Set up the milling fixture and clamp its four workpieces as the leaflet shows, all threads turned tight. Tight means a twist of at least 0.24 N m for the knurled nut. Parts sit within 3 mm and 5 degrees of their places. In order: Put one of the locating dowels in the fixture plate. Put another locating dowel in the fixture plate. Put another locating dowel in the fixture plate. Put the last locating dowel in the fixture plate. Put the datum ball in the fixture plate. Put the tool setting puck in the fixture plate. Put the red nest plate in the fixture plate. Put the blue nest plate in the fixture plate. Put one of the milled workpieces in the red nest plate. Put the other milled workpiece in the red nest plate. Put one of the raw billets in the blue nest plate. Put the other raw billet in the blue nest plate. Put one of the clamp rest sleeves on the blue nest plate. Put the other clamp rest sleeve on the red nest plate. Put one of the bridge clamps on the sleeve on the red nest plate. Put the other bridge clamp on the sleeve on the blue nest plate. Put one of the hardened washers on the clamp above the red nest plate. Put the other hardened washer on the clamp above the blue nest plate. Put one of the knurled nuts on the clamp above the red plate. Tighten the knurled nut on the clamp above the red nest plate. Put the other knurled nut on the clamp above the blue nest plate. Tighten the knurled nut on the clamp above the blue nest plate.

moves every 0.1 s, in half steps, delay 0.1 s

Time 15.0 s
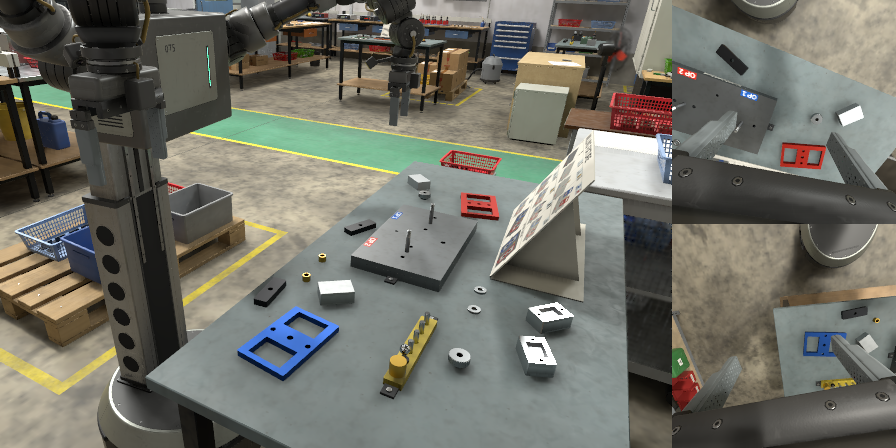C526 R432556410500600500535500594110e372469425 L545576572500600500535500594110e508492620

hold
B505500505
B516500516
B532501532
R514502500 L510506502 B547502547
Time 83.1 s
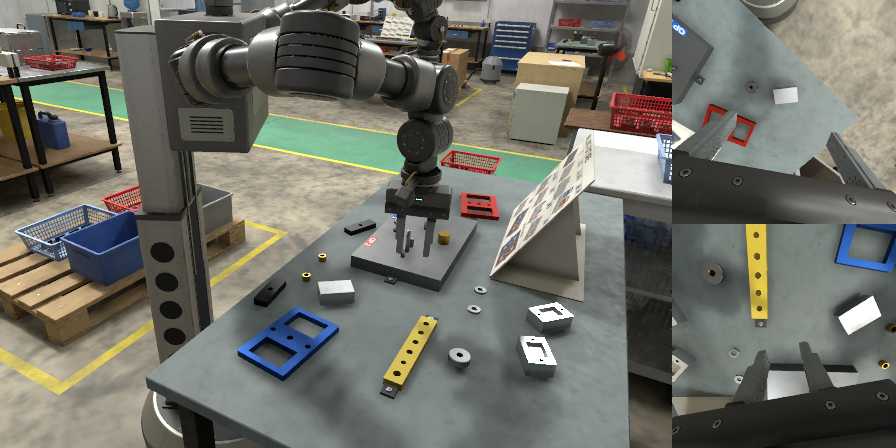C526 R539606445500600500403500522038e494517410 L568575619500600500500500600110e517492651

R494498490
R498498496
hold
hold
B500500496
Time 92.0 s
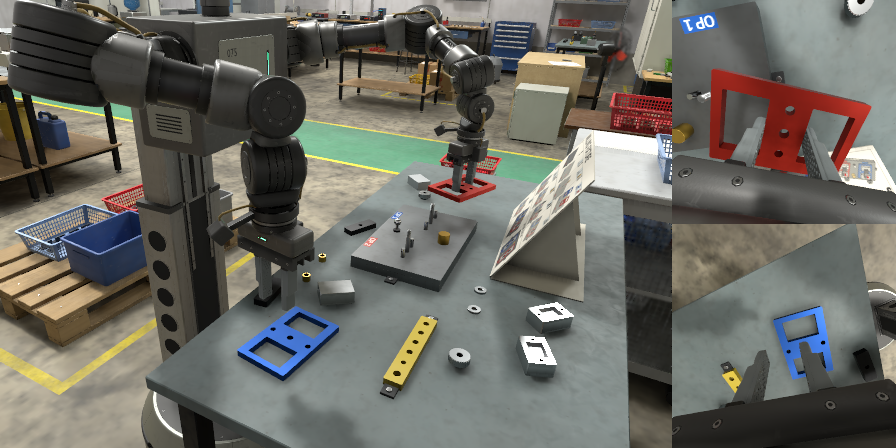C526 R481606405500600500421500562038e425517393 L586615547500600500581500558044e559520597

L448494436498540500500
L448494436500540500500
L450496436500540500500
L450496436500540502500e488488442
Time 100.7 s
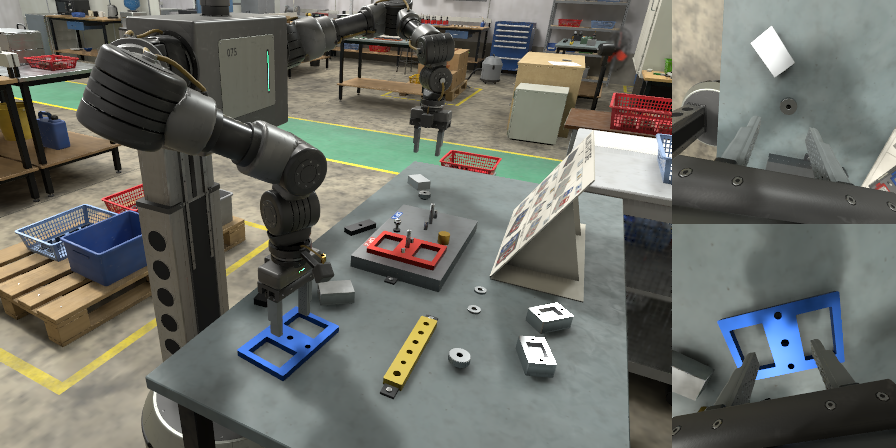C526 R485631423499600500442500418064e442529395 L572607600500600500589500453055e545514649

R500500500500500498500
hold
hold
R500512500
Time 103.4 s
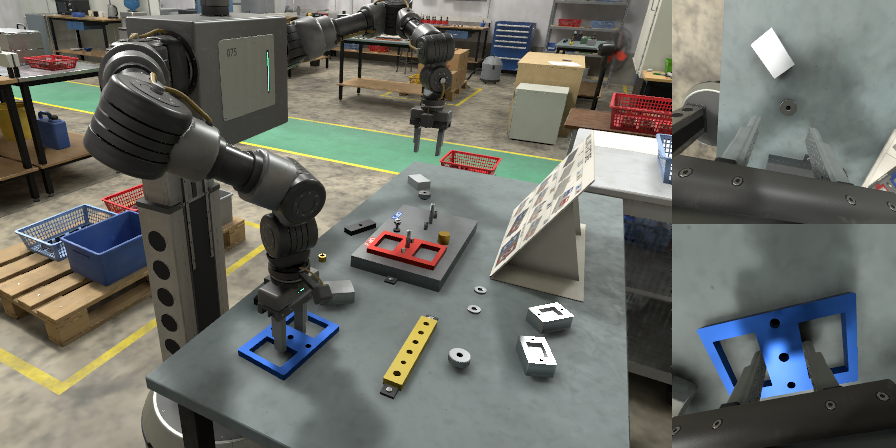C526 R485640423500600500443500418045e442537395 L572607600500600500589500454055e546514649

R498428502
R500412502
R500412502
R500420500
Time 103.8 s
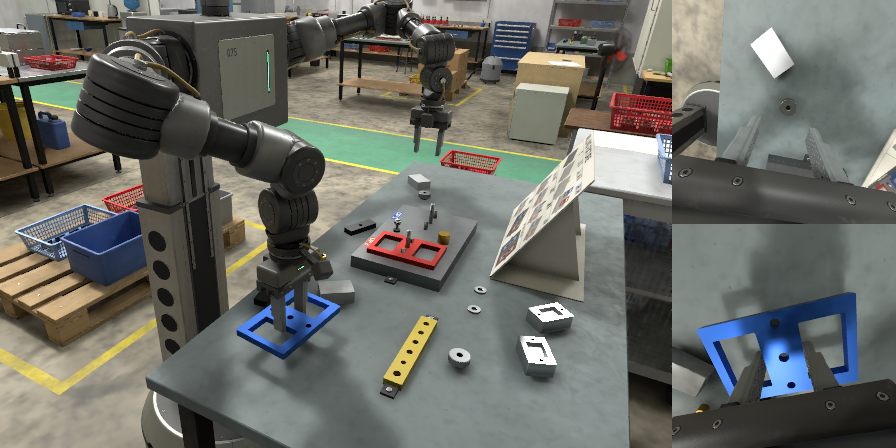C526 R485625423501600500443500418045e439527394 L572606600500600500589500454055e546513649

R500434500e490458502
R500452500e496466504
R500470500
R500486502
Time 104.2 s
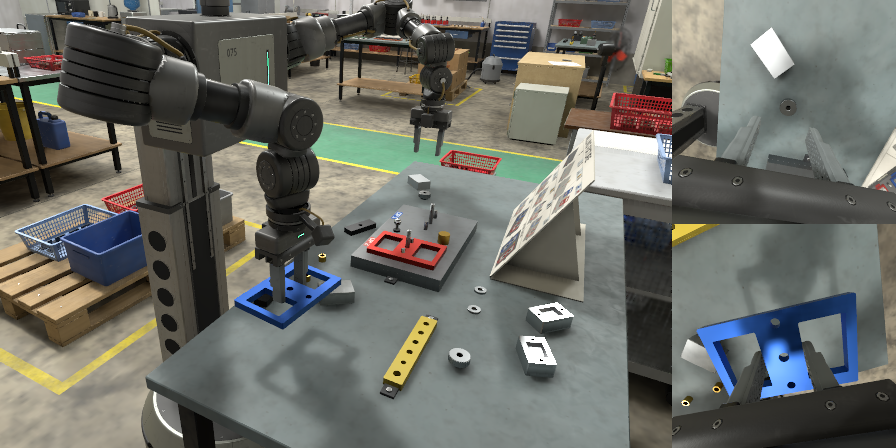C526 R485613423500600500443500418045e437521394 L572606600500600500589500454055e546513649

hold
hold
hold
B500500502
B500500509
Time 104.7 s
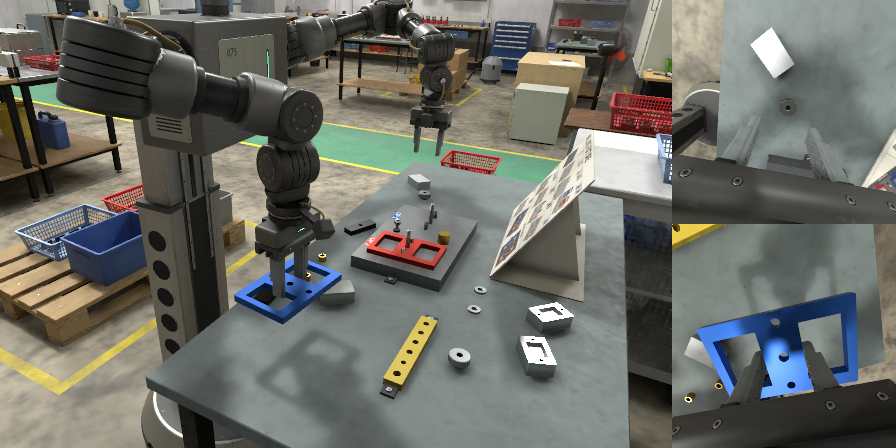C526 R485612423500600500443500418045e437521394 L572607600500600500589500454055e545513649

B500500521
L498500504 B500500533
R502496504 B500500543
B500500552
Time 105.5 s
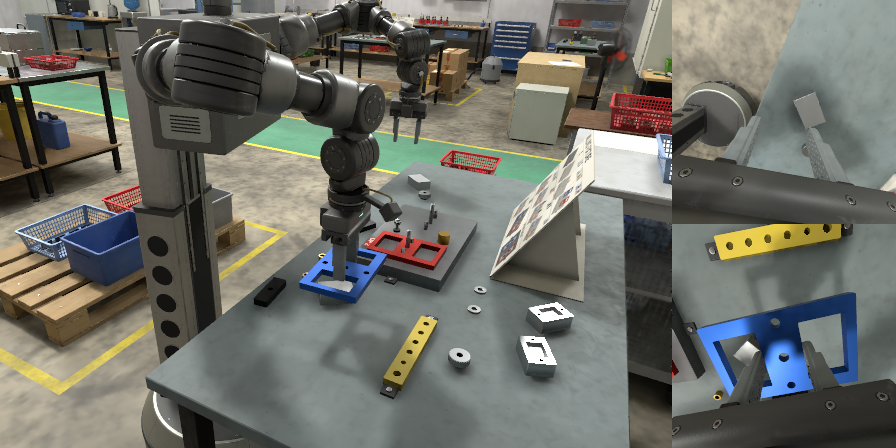C526 R514612442500600500465500406045e479521404 L555606635500600500597500476055e514513679

B500500582
R500496502 B500500583
B500500585
B500500583
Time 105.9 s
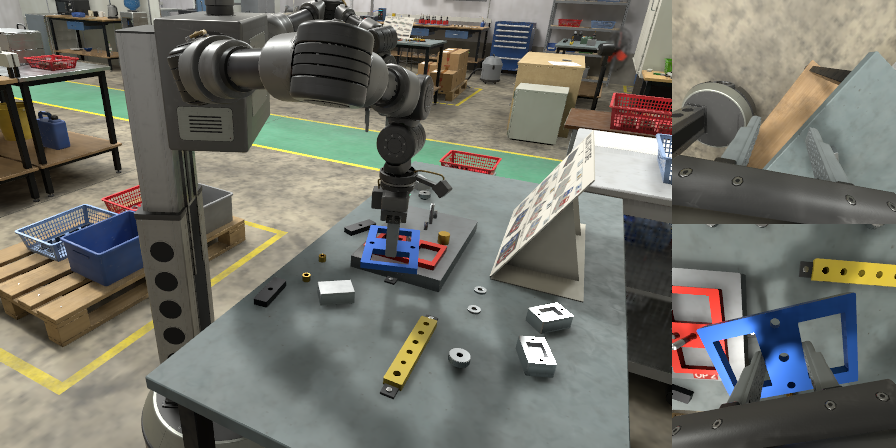C526 R537612467500600500488500401045e512521422 L532607664500600500600500500055e481514697

B500500580
B500500575
B500500569
B500500561
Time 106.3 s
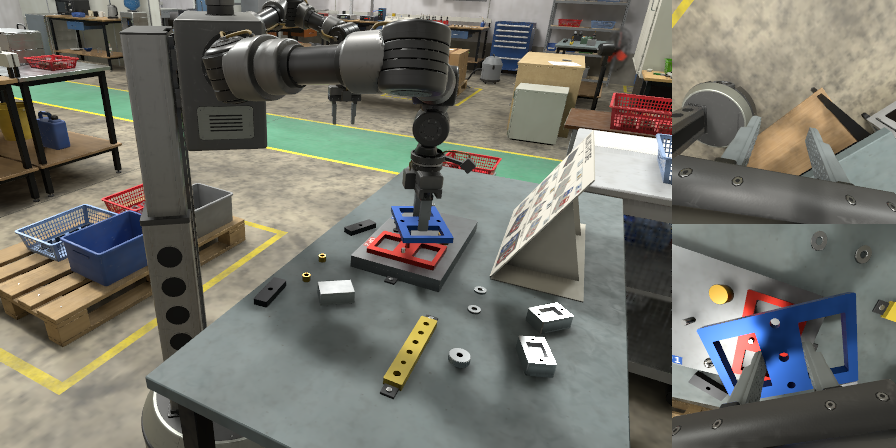C526 R553612495500600500510500401045e538521445 L504607686500600500597500522055e448514706

B500500553
B500500544
R498498496 L502498498 B500500534
B500500523
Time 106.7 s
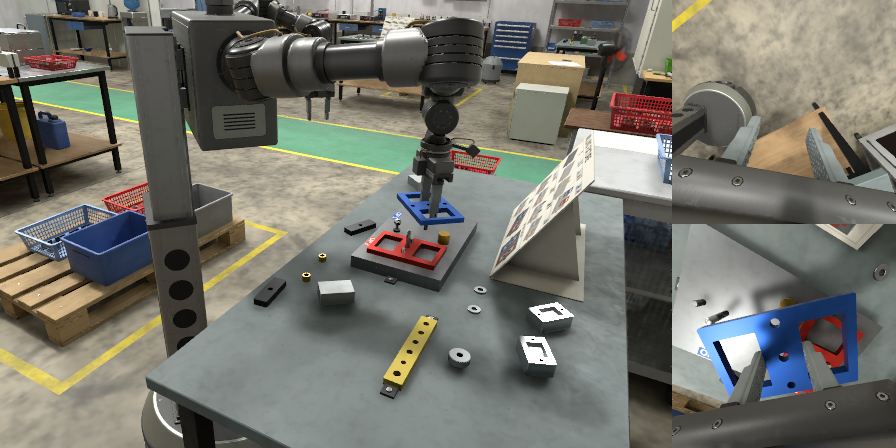C526 R560612515500600500525500403045e551521461 L483607696500600500593500536055e427514708

B500500511
R500498496 L502500498
hold
hold
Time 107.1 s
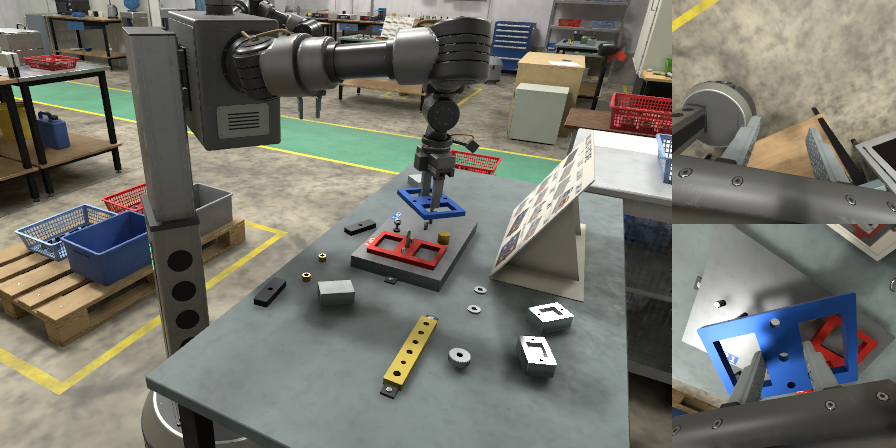C526 R560612518500600500528500404045e553521463 L479607698500600500592500539055e424514708

hold
hold
R500498504500496500500
R502498508500490500500
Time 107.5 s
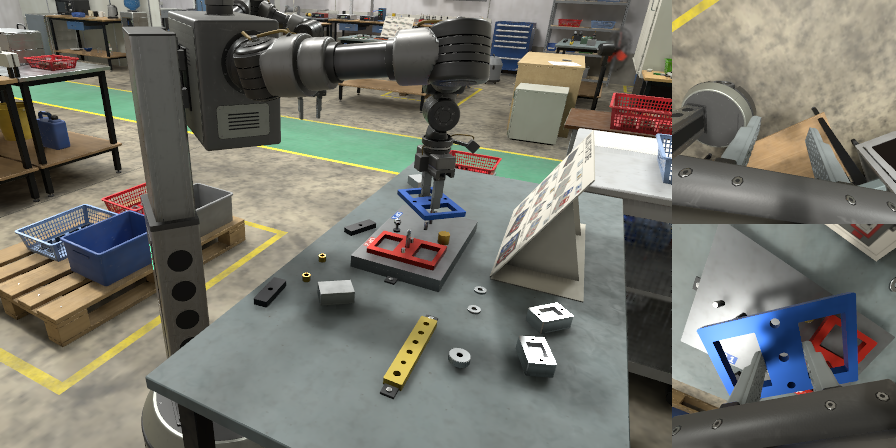C526 R560612518500600500528500404045e553521463 L479607698500600500592500539055e425513708

R504498514500480500500
R506498522500472500500
R508498528500466500500
R510498530500462500500
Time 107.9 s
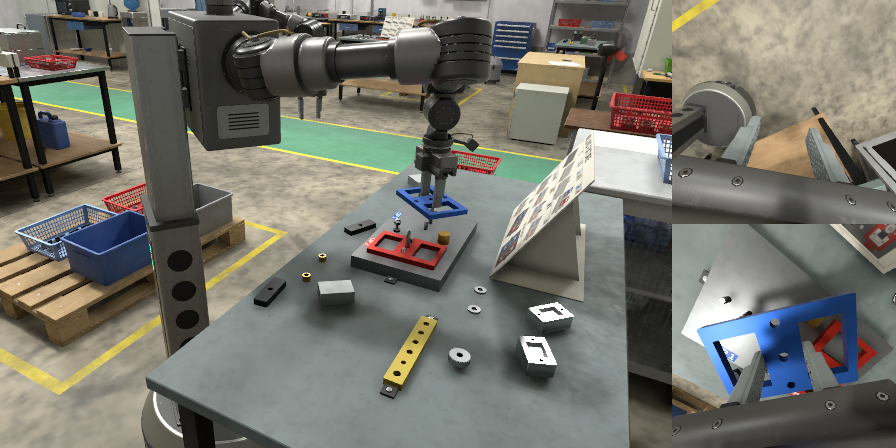C526 R561613521500600500542500409045e554520467 L480606697500600500592500539055e425513708

R510498530500460500500
R510500530500460500500
R510500530500460500500
R508498530500462500500
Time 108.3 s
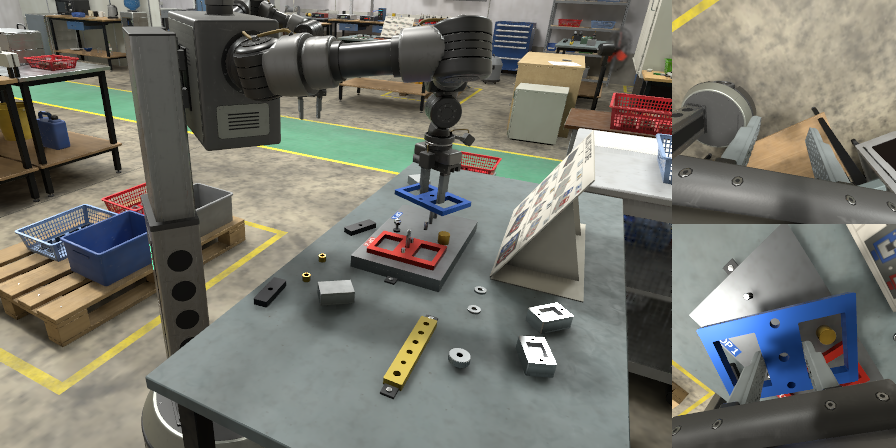C526 R564613527500600500566500425045e556520473 L480606697500600500592500539055e425513708

R508498530500462500500e508494532
R508500528500464500500e506490530
R508506524500468500500
R506512518502476498500
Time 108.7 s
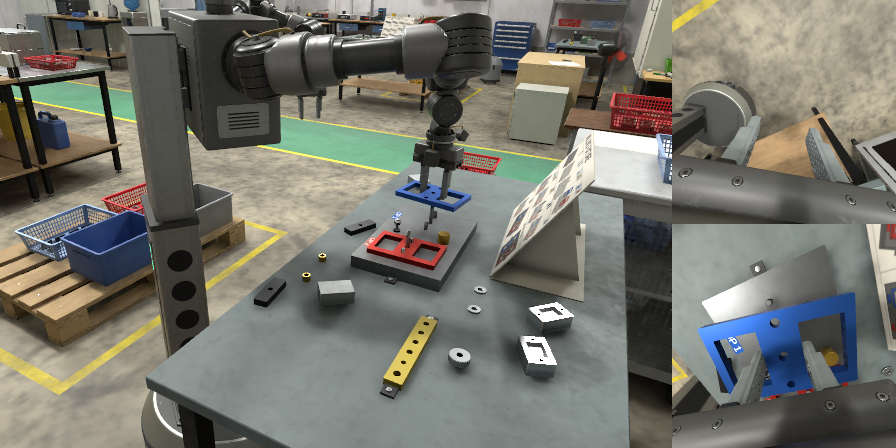C526 R565613533500600499583500445045e558519480 L480607697500600500592500539055e425514708

R504514512502484498500
R500514504500492500500
R500508502
hold
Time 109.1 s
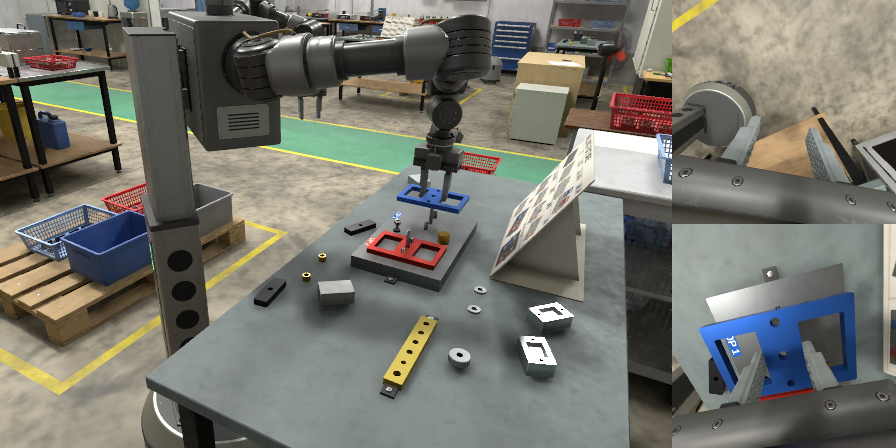C526 R566616535500600500588500453045e558521481 L480606697500600500592500539055e425514708

hold
hold
hold
R500498498502498500500
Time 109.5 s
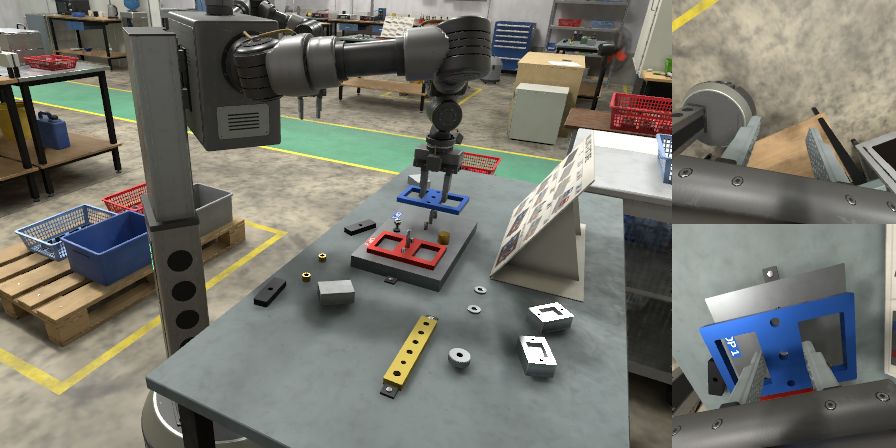C526 R566617536500600500588500453045e558521482 L480607697500600500592500539055e425514708

R500504500
R498508500
R498512500
R500510500
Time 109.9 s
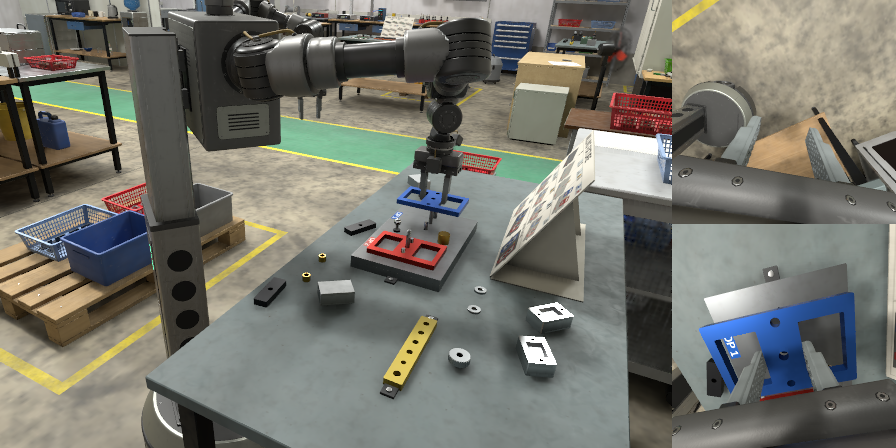C526 R566618536500600501589500454045e558522481 L480606697500600500592500539055e425514708

R500506500
hold
hold
hold
hold
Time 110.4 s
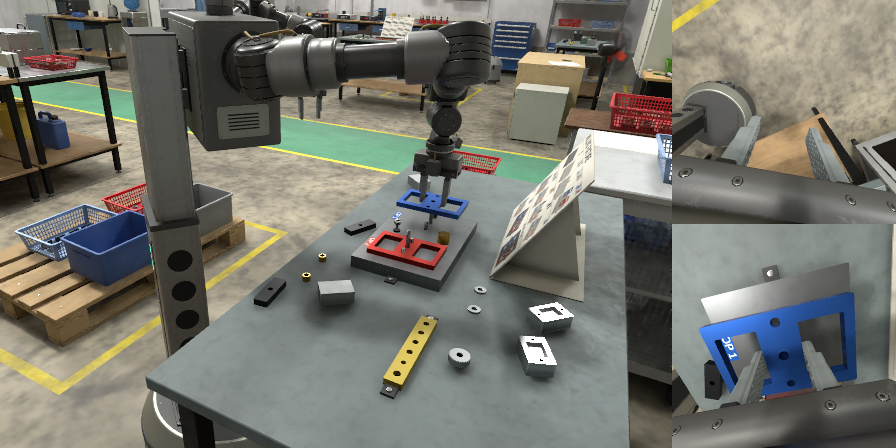C526 R566620536500600501589500454045e559523481 L480606697500600500592500539055e425514708

R500508500
R500520500
R498530500
R498530500
R500526498
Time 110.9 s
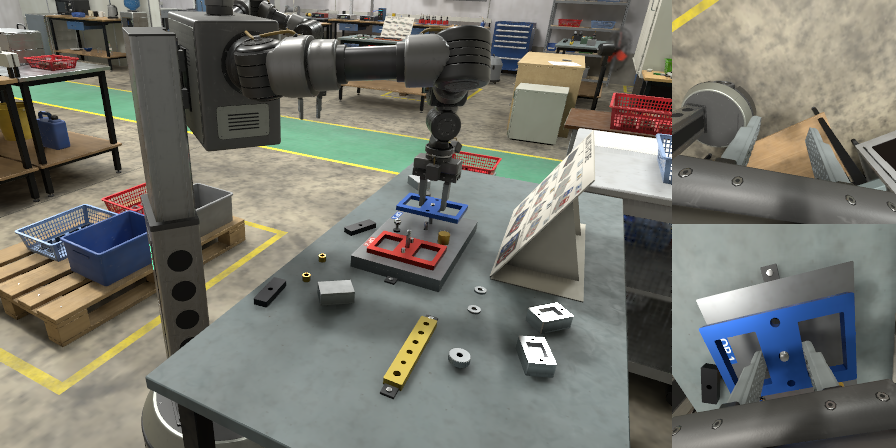C526 R566624536500600501589500454045e559527482 L480607697500600500592500539055e425514708

R500522498
R500524500
R498526500
R498522500
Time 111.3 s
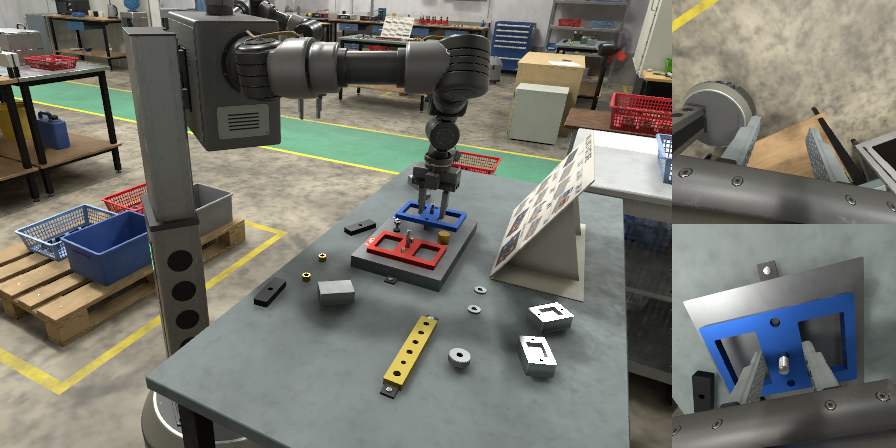C526 R566629536500600501589500454045e559529483 L480606697500600500592500539055e425514708

R500514500
R500506500
hold
hold
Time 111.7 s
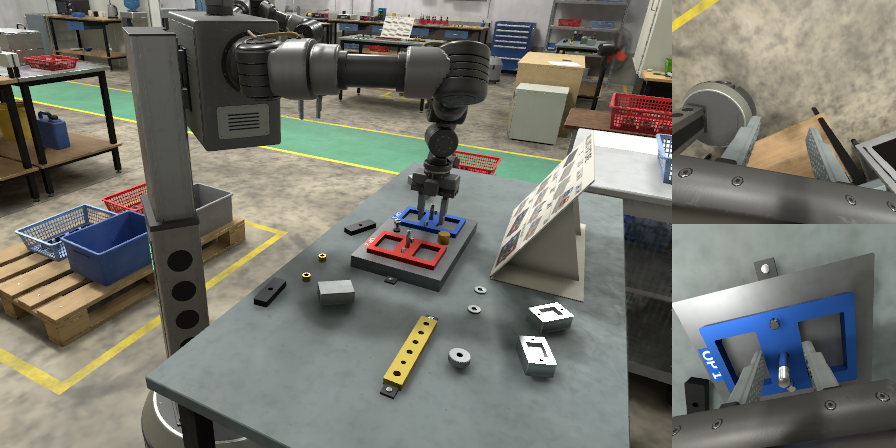C526 R566632536500600501589500454045e560532483 L479606697500600500592500539055e425514708

hold
R500502500500500500511
hold
hold
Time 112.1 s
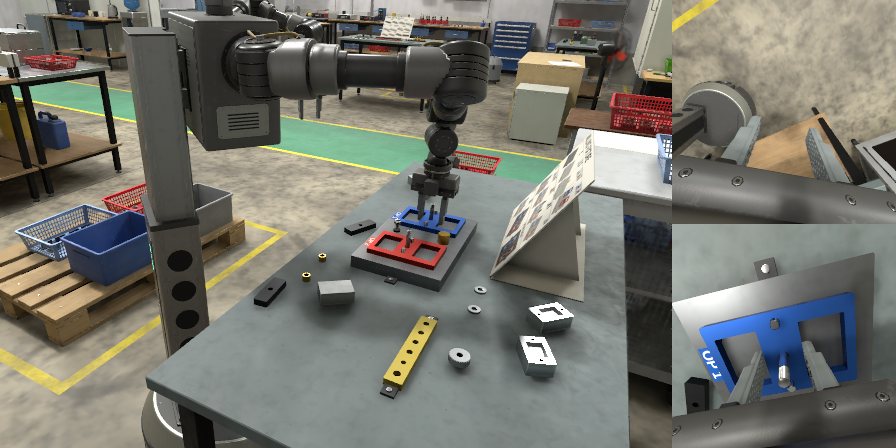C526 R566632536500600501589500454052e560532483 L479606697500600500592500539055e425514708

R500502500
hold
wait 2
R498486500
R500472500
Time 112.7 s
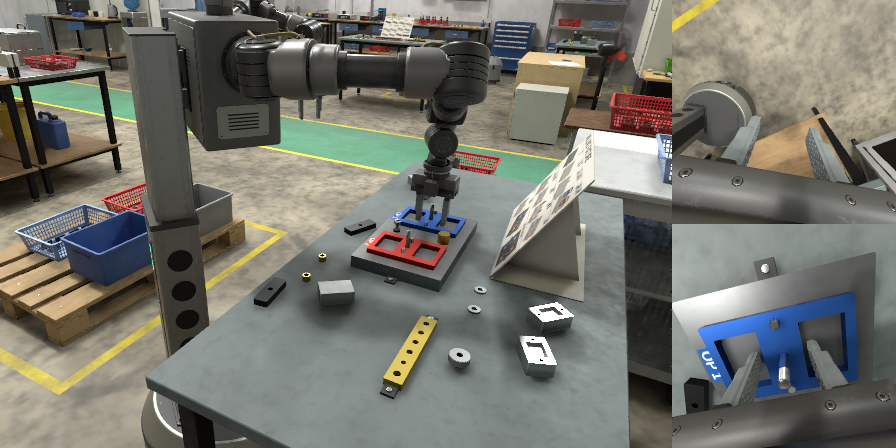C526 R566633536500600501589500454056e560532483 L479606697500600500592500539055e425514708

R500454500
R500444498e496458492
R500436500
R500432500
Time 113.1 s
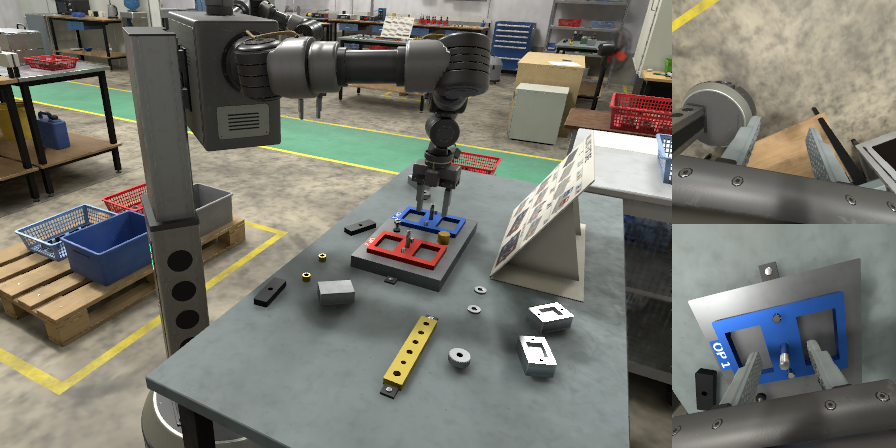C526 R566623536500600501589500454056e559524482 L480606697500600500592500539055e425513708

R500424500
R500412498500502500532
R500404494500504500500e482436484
R498406486500508500500e476424482
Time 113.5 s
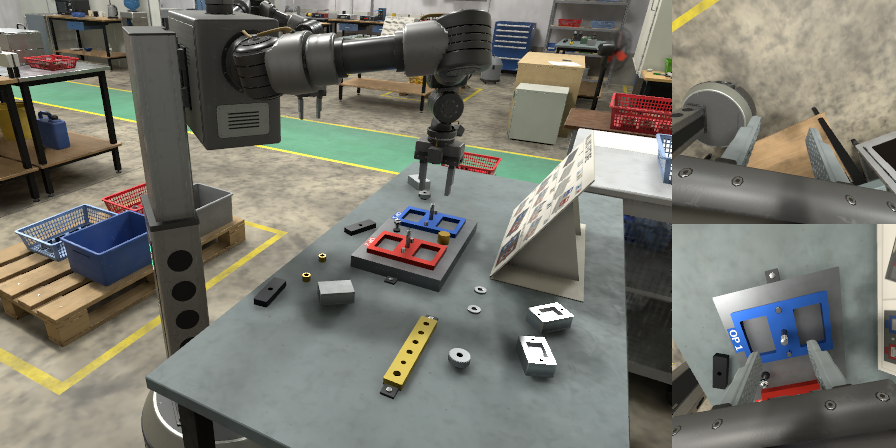C526 R566607535500600501588500453058e556514478 L480607698500600500592500539055e425513708

R498428466500520500500e474440468
R500456446500532500500e476470452
R500482434498538502500
R502494430500540502500
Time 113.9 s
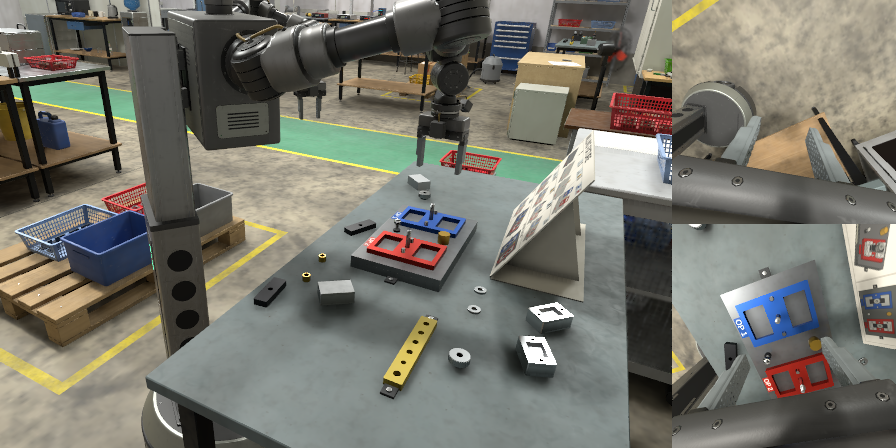C526 R566594528501600501580500439088e551506469 L479607698500600500592500539055e425513708

R502500430500540500500
R500500432500542500500
R498500434498542500500e474504446
R498500434498540500500e470494450
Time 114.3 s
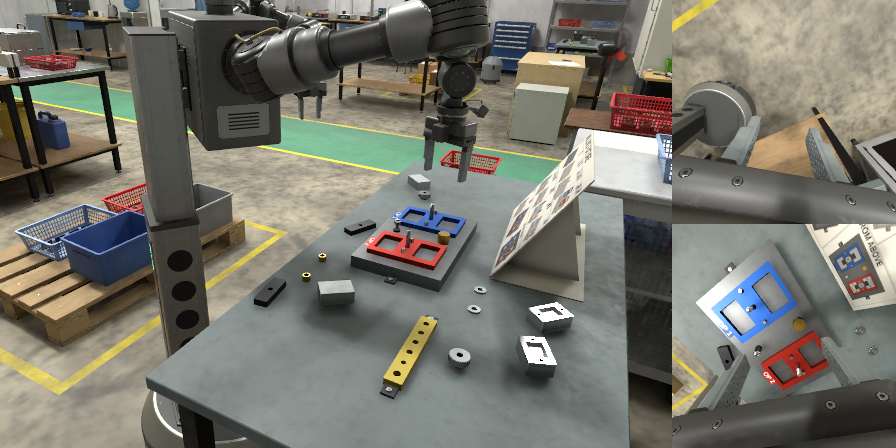C526 R566594514501600501559501419088e546508457 L480606697500600500592500539055e425514708

R500500432498540500500e468498446
R502500432500540500500e468510444
R502500432500540500500e468516444
R500500432500540500500
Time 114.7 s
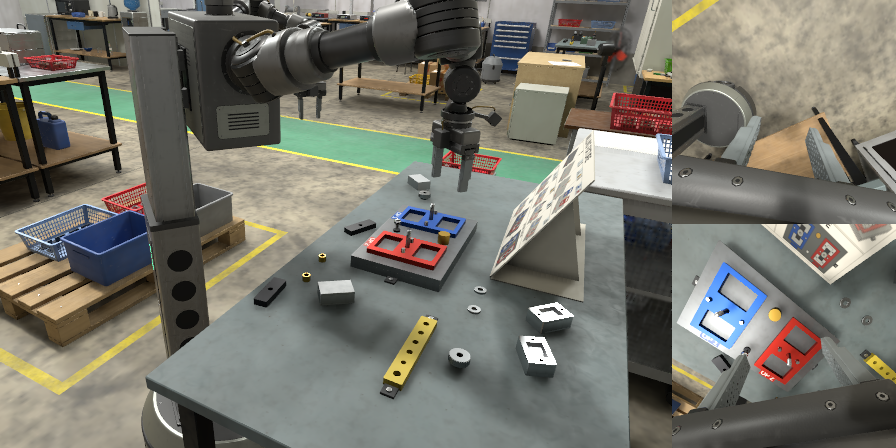C526 R566594500501600501534500406088e540509446 L479606698500600500592500539055e425514708

R500500432500540500500
R500500432498540500500
R504500434498540500500
R508500436498540502500e472512466
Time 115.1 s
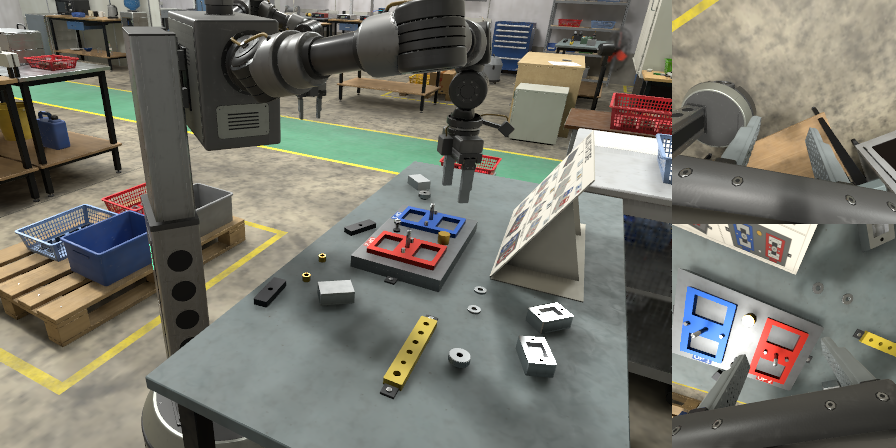C526 R567594486501600500506500400088e533514436 L479606697500600500592500539055e425513708

R520500440500540500500e476502476
R530500446500540500500e484498486
R540500450500540500500
R546498454498540500500
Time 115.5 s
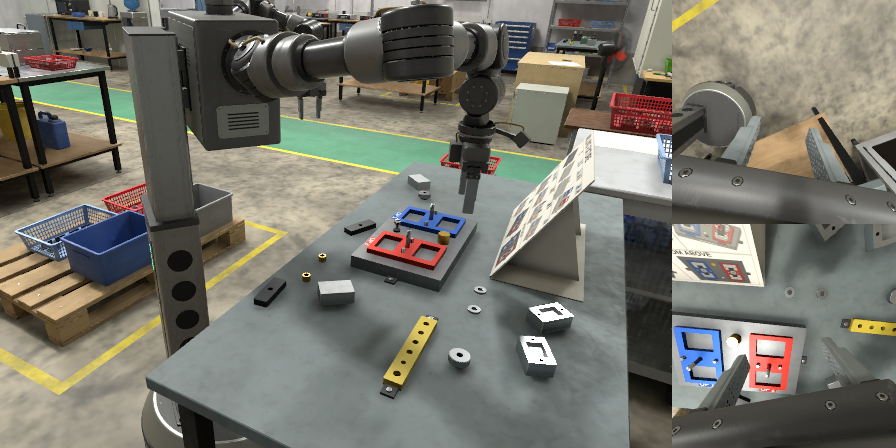C526 R571594474500600501478501403088e530515432 L479606697500600500592500539055e425514708

R550500454498540500500
R550500454498540500500
R550500454500542500500
R548498454500542498500
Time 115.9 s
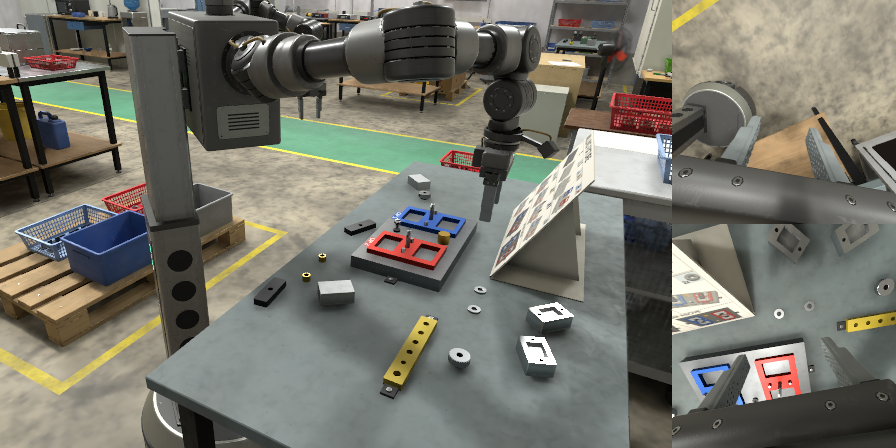C526 R581594465500600500451500413088e532515434 L480606697500600500592500539055e425514708

R548500454498540498500
R548500454498540500500
R550500454498540500500
R550500454500540498500
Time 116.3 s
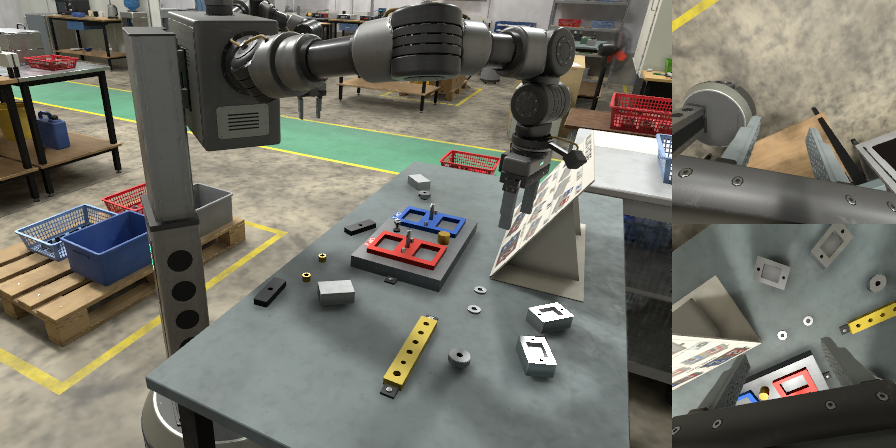C526 R591594456499600500428500431088e536515438 L479606697500600500592500539055e425514708

R550500456500538498500
R550500454500540500500
R550504454498540500500
R546516458498538498500
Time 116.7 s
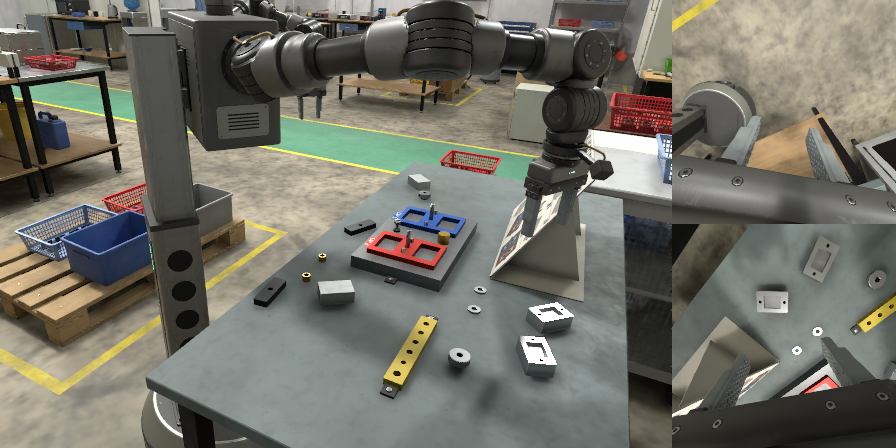C526 R601594446499600501411500453088e543516447 L479606697500600500592500539055e425514708

R536542468498530498500
R524566476500520500500
R512578486500510500500
R506578494
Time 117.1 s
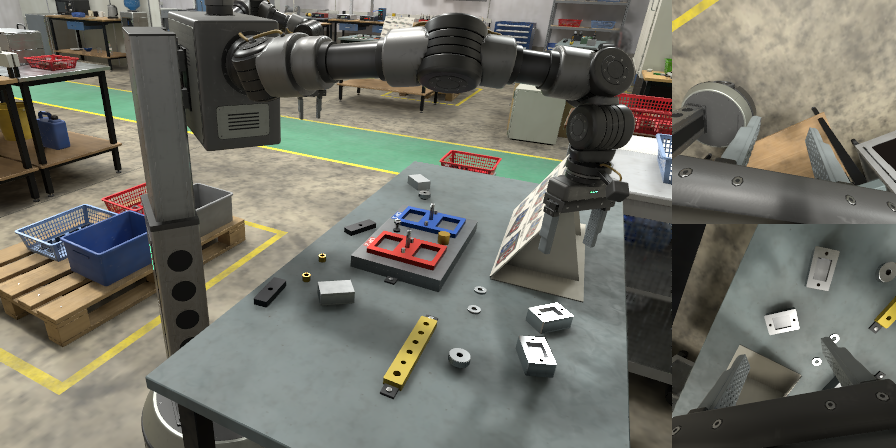C526 R608603440500600500404500471088e549524454 L479607698500600500592500539055e425514708

R502576498
R500576500
R500572500
R500566500
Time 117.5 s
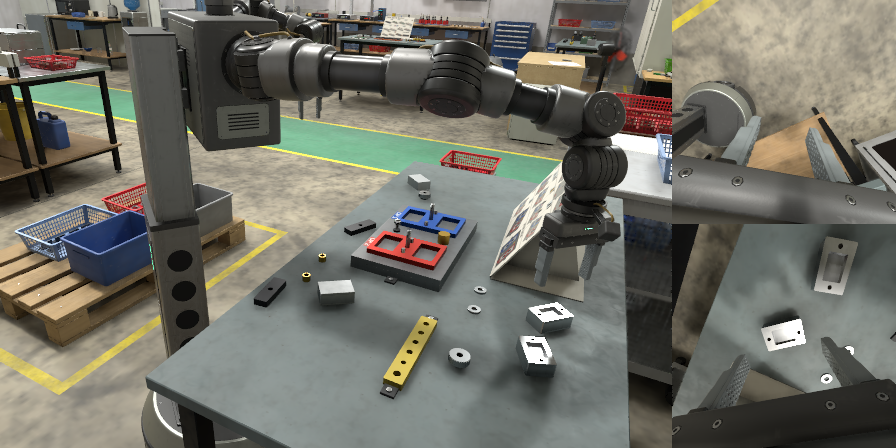C526 R608619440500600500404500472088e550534455 L479606697500600500592500539055e425514708

R500550500
R500532500
R500514500
hold
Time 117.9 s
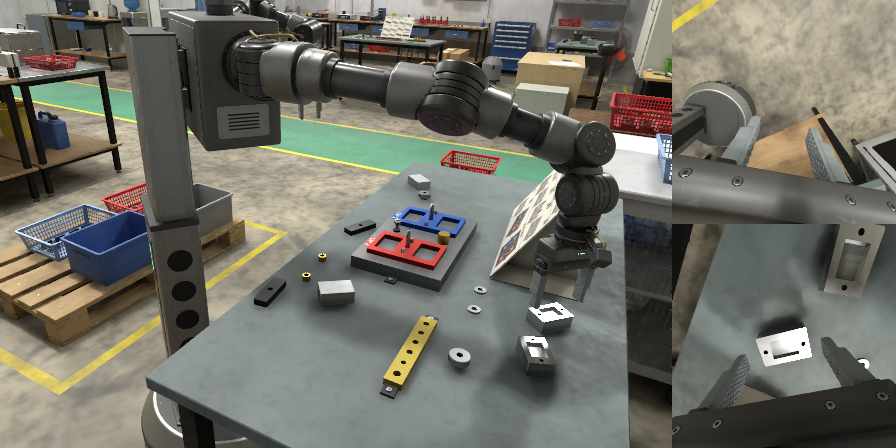C526 R608628440500600500404500471088e551539456 L480606697500600500592500539055e425514708

hold
hold
hold
R500508506500498500500
R500518512500496500500
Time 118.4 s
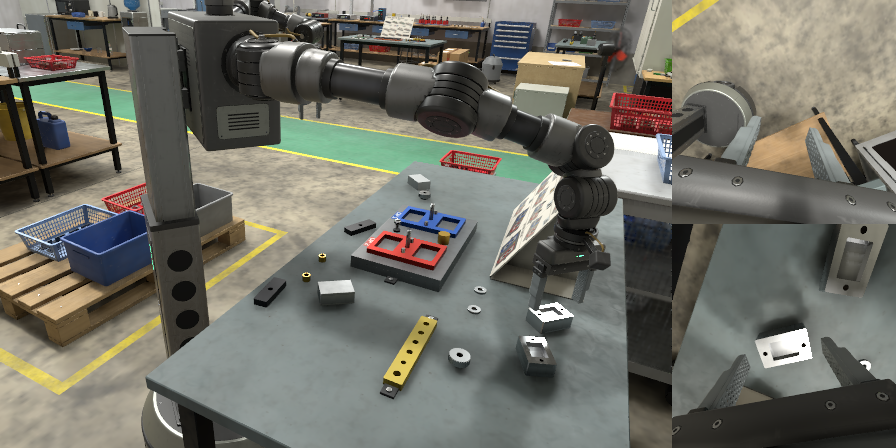C526 R608629440500600500404500471088e550539456 L480606697500600500592500539055e425514708

R500532510
R500540504500498500500
R500536500
R500524500
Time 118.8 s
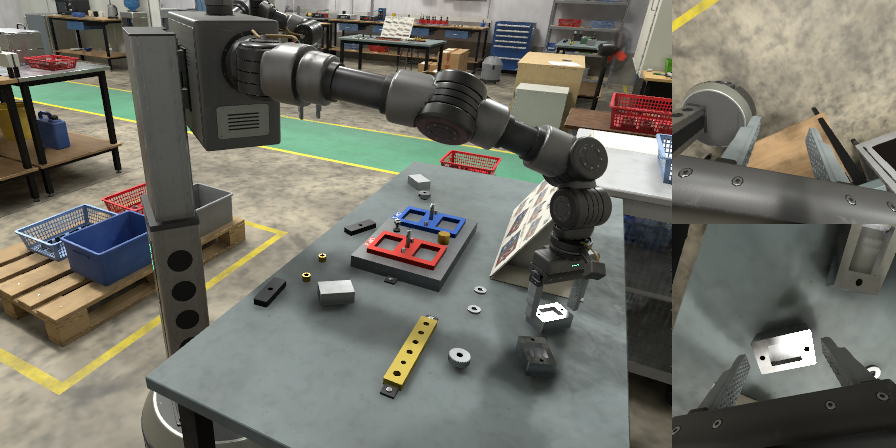C526 R608636442500600500405500469088e551544458 L480607697500600500592500539055e425514708

R500510500
hold
hold
R500500500500500500460
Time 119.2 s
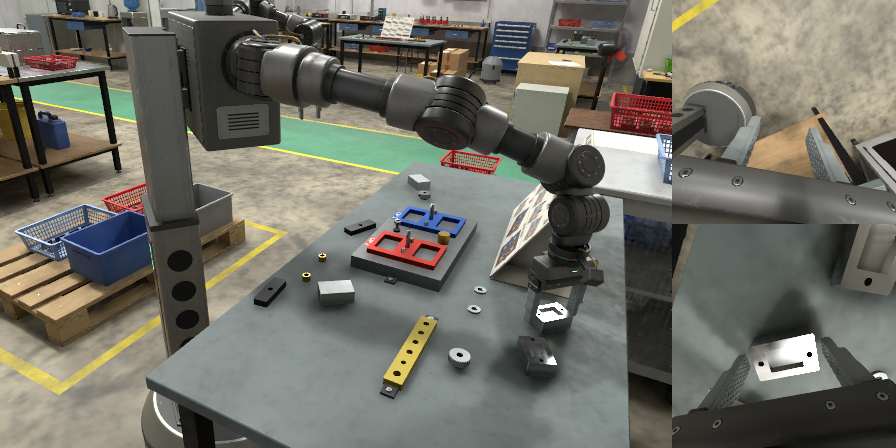C526 R608637442500600500405500469088e551545459 L479606697500600500592500539055e425514708

R500500500500500500460
R500500500500500500460
R500498500500500500460
R500500500500500500460
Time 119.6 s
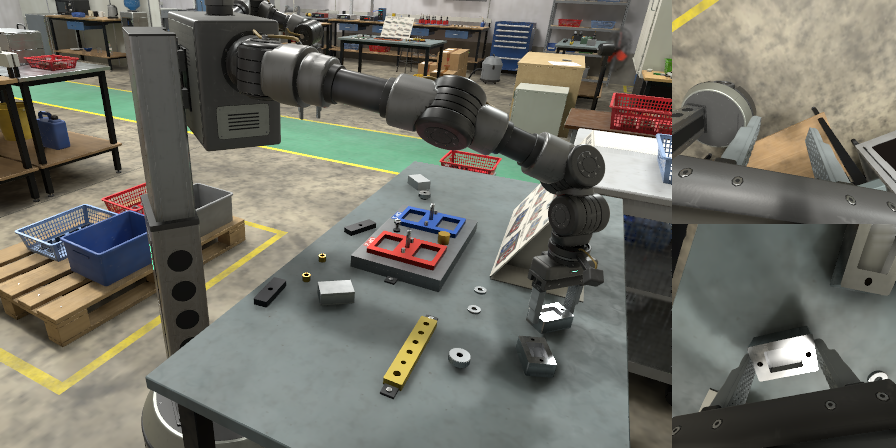C526 R608638442500600500405500469070e551545459 L480606697500600500592500539055e425514708

R500500500500500500490
R498500500500500500490
R498500500500500500490
hold
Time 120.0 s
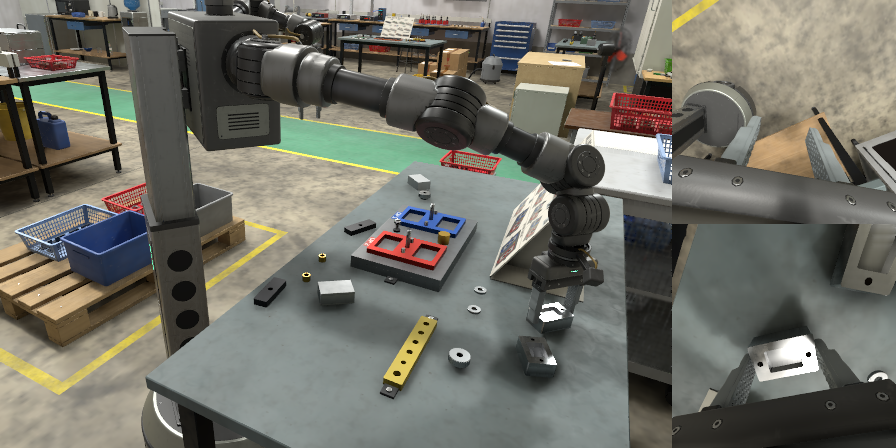C526 R608638442500600500405500469069e551545459 L480606697500600500592500539055e425514708

hold
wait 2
R500486500
R500470500
R502442500
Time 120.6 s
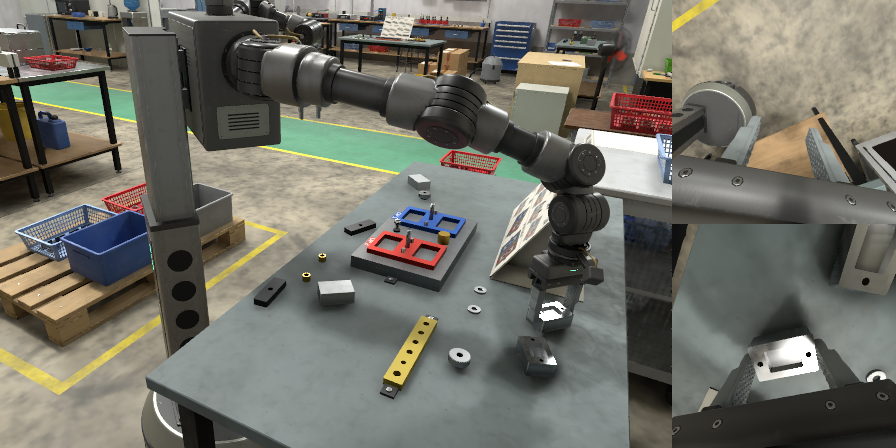C526 R608635442500600500405500469069e551543458 L480606697500600500592500539055e425514708

R500418500
R498402502
R498400500
R498402500
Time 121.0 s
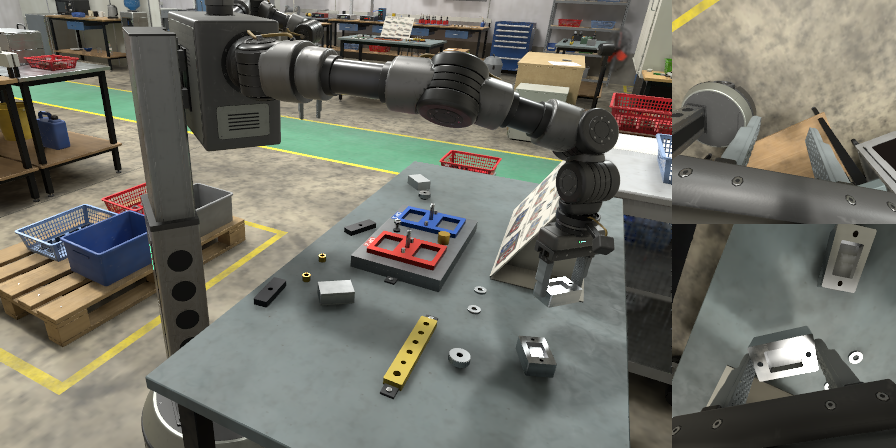C526 R608618442500600500405500469069e549531454 L479606697500600500592500539055e425514708

R498404502
R488404506
R470410512
R444434522
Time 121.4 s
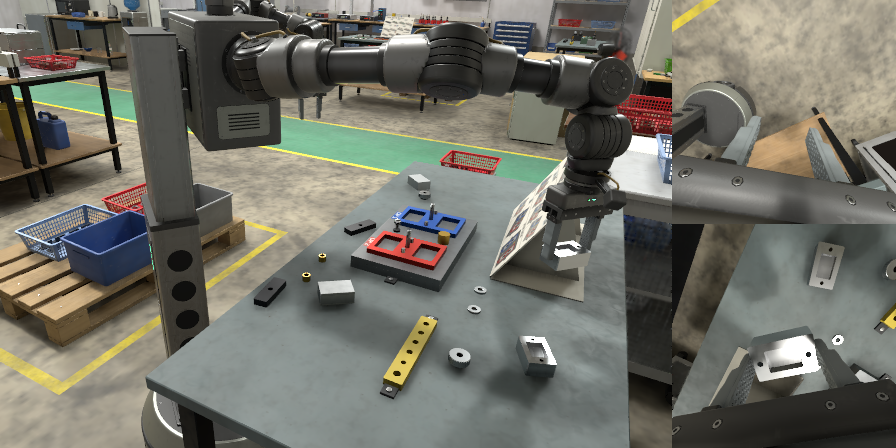C526 R606599443500600500405500469069e546520450 L480607698500600500592500539055e425514708

R420462532500498500500
R408484548500490500500
R408496562502480502500
R418500574502470502500
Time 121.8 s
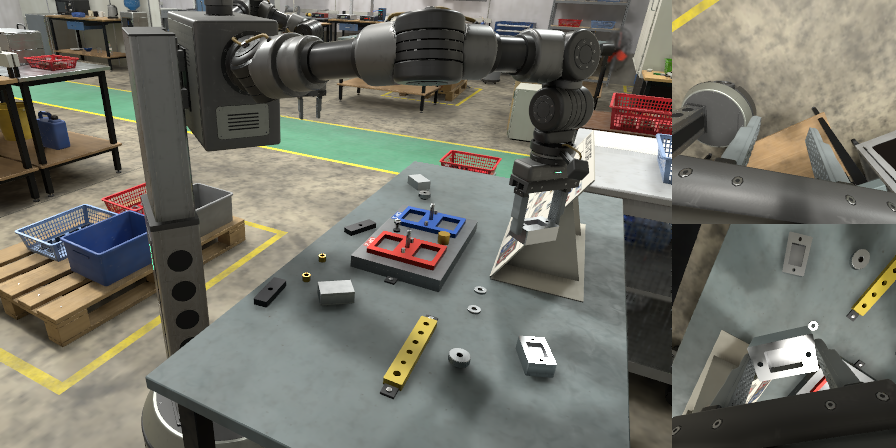C526 R589594451501600499407500463069e532516434 L479606697500600500592500539055e425514708

R428500580502464502500e474490478
R434498582500460502500e486488490
R436498580502458502500e496492498
R438500578502460502500e502492504
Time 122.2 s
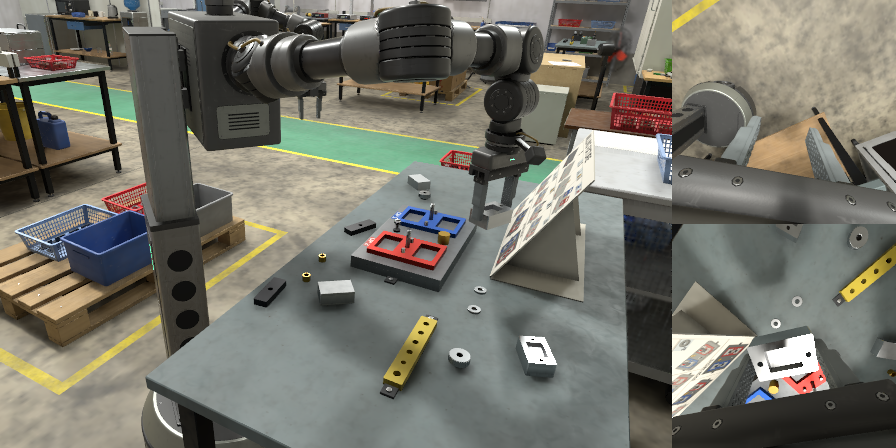C526 R575594467500600499420500440069e529515431 L480607698500600500592500539055e425513708

R436500580502460502500
R436500580500458500500
R438500580502458500500
R444518572502464502500
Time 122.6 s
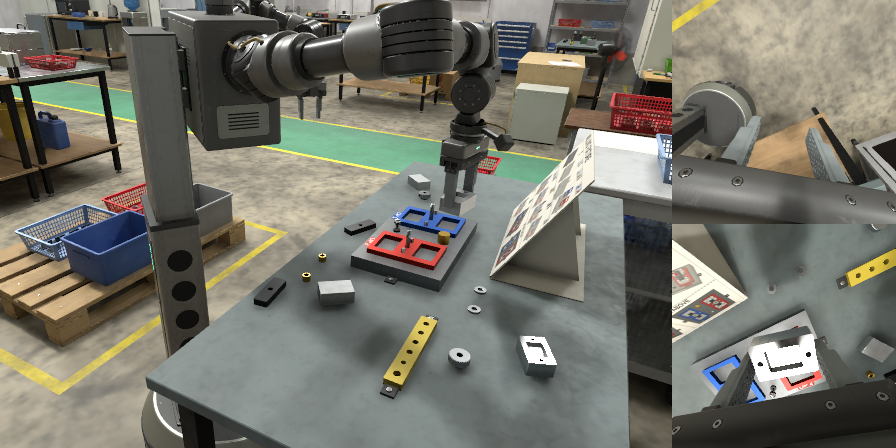C526 R563594482501600499440500420069e530512433 L480606697500600500592500539055e425513708

R454540560502470504500
R470562540500480502500
R484574520
R492578506e518542506
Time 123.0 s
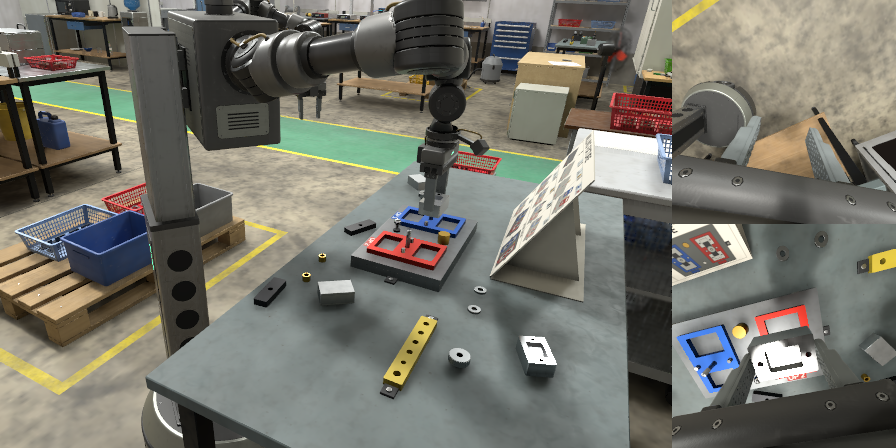C526 R556605491500600499453499412069e536514439 L480607698500600500592500539055e425513708

R496578502502498500500e514554500
R498574500e512558500
R500570500e512554506
R498554500
